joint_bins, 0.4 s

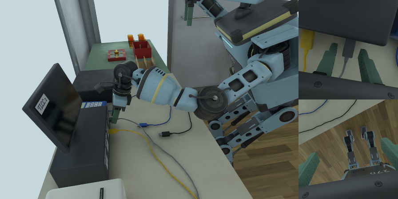R joints 159 3 -81 79 -53 106 -96, 386 48 370, 0 0 -100, 0 -100 0, 110. L joints 97 37 -45 68 49 -92 31, 693 382 62, 32 9 -94, 24 -97 -1, 38. Torso joints 355. Camera 492 940 528, 8 -83 -56, -100 -7 -3

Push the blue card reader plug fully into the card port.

128 128 128 128 128 128 128 255 114 153 141 189 144 102 143 88 128
